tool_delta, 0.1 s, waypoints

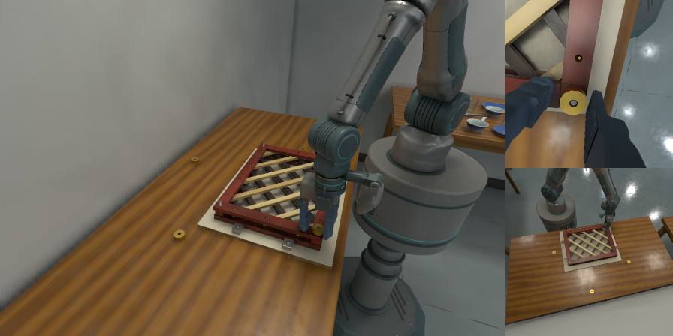R 185 503 475, 9 100 -3, 87 -9 -48, 41. Base. Camera 576, 1 56 83, 100 -2 0

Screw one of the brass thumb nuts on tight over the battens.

R510497501500507427501 B500499500
